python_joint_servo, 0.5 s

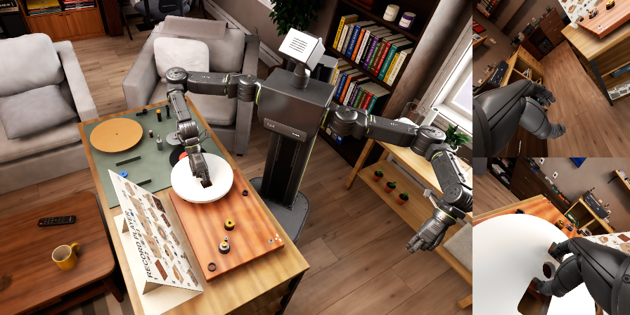R joints 91 73 -97 121 92 -49 -8, 448 -215 97, -1 -1 -100, 59 81 -1, 44, tips 14 10 105, 20 67 105, 6 67 106, -9 36 47, -18 35 43. L joints 83 101 -76 88 112 -66 -37, 402 566 175, 0 0 -100, -94 35 0, 43, tips 12 -12 104, 20 -67 105, 5 -67 105, -8 -34 56, -18 -33 50. Torso joints 645. Base. Camera 1131 220 1067, -63 -27 -73, -45 89 6
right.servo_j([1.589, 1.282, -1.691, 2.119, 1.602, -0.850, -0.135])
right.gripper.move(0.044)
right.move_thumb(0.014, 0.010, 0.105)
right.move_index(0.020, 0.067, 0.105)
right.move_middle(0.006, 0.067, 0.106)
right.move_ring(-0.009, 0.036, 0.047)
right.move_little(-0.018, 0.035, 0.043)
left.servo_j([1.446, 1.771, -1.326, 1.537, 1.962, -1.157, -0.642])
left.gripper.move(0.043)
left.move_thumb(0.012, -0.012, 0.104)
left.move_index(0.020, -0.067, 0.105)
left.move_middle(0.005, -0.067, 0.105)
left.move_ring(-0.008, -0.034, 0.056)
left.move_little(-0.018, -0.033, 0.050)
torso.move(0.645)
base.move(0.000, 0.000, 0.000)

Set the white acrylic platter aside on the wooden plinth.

right.servo_j([1.556, 1.133, -1.710, 2.140, 1.418, -0.805, 0.109])
right.gripper.move(0.029)
right.move_thumb(0.017, 0.048, 0.092)
right.move_index(0.019, 0.047, 0.101)
right.move_middle(0.005, 0.047, 0.098)
left.servo_j([1.447, 1.775, -1.328, 1.539, 1.965, -1.154, -0.644])
left.move_little(-0.017, -0.033, 0.050)
